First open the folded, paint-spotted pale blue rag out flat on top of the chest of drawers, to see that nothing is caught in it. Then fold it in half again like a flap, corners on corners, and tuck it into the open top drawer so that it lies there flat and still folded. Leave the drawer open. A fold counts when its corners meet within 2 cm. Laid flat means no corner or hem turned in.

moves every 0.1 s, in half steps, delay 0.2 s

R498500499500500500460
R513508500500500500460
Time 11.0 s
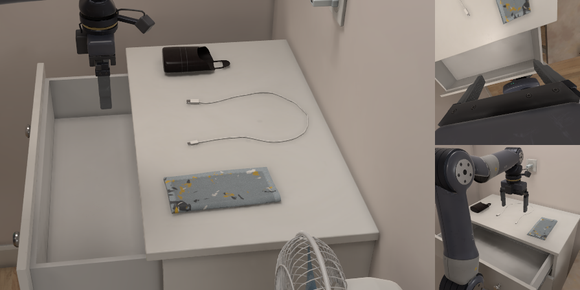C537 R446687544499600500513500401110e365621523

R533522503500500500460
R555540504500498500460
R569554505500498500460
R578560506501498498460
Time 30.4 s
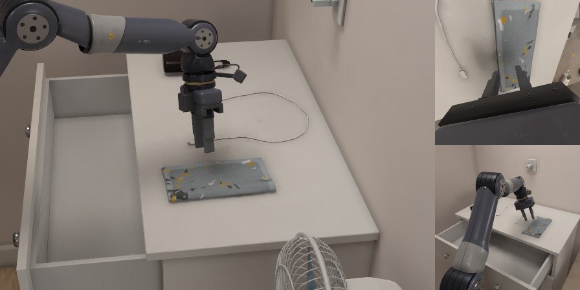C537 R492729553507595470551471419036e412646542

R469498471512438511500
R469502474511436506500
R468506476510436503500
R466506475509436504500
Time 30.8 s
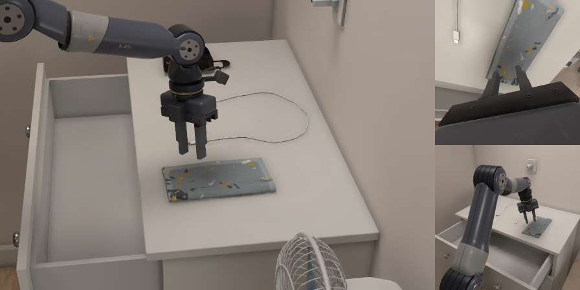C537 R486728547509598483584483449036e405638535

R466506475509434504500
R470510477509436502500
R472516481509444502500
R475524484508452503500
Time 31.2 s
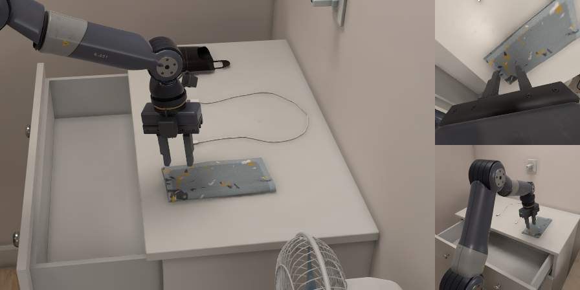C537 R479730542512599496599487493036e398633529

R486530489503472502500
R494530495500490500500
R498520499
hold
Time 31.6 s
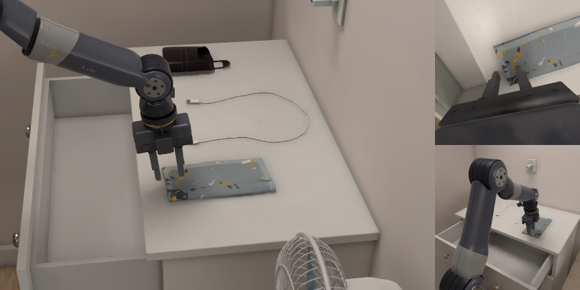C537 R476736539511599502598488516036e398633527

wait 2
R497500500
R494502501
R493506502
R496508502
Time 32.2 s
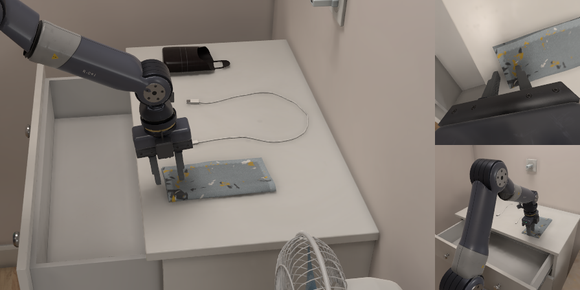C537 R476738540511599502598488515036e398633527

R497508500
R498508499
R498508499
R498508499
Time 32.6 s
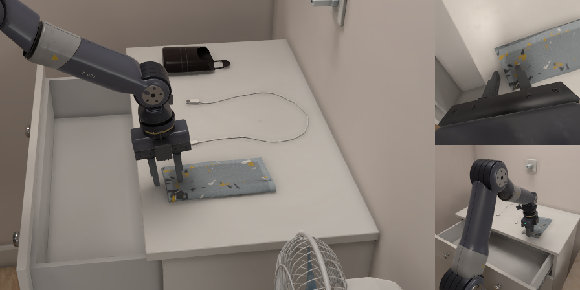C537 R475739540511599502598488515036e399633528

R498508499
R498510499
R498498499
hold
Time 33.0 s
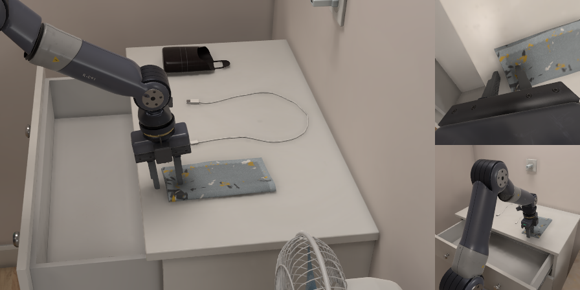C537 R475741540512599502598488515036e400634528

R498500499
hold
hold
hold
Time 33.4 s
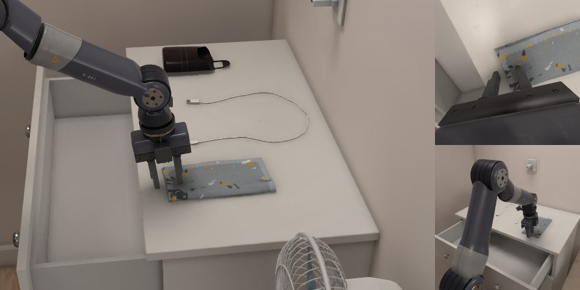C537 R475741540512599502598488515037e399633528

R498500499500500500463
hold
hold
hold
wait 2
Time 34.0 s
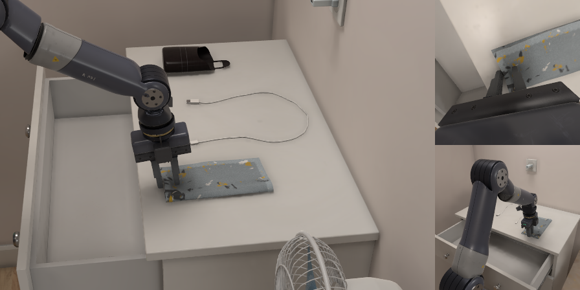C537 R475740540512599502598488515014e399633528

hold
hold
R498500499501500498500
R494492498503500490500
R491482498504500481500
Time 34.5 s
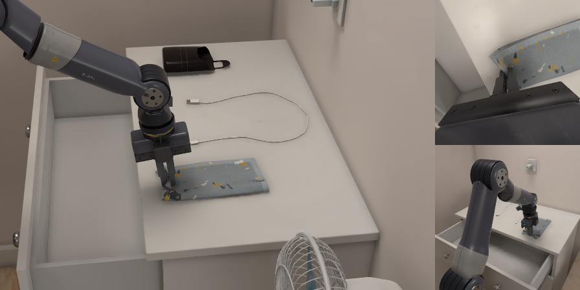C537 R475740540512599502598488515006e399633527

R490474497504500475500
R490472497504500475500
R493480500502498484500
hold
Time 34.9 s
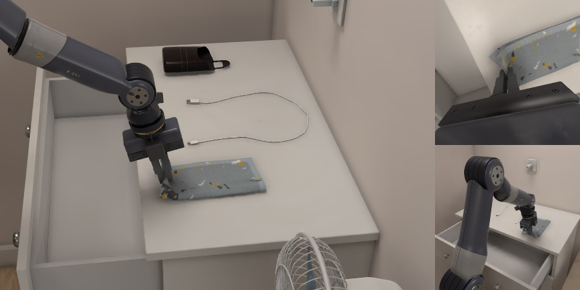C537 R474736540526596504595474515005e390628526

R501498498501500498500
R500500497
hold
hold
